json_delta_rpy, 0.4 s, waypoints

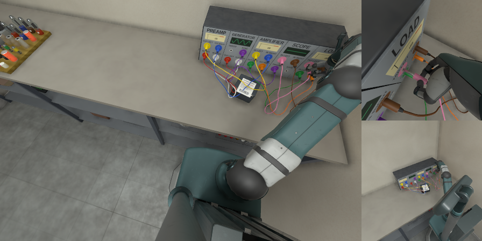R 699 -329 953, 33 47 -82, -3 -86 -51, 2, tips 18 35 106, 19 58 108, 6 45 63. Base. Camera -2 189 1520, 40 11 -91, 26 -96 0

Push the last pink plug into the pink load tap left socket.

{"arm": {"position": {"x": 5.2, "y": -0.4, "z": -0.1}, "rotation": {"roll": -0.1, "pitch": 0.1, "yaw": 0.3}, "grip": 0.00, "thumb": {"thumb_x": 1.6, "thumb_y": 14.5, "thumb_z": -7.8}, "index": {"index_x": 2.4, "index_y": -15.1, "index_z": -10.0}, "middle": {"middle_x": 0.0, "middle_y": 0.0, "middle_z": -0.1}}, "base": {"forward": 0.1, "left": 0.0, "turn_left": 0.0}}
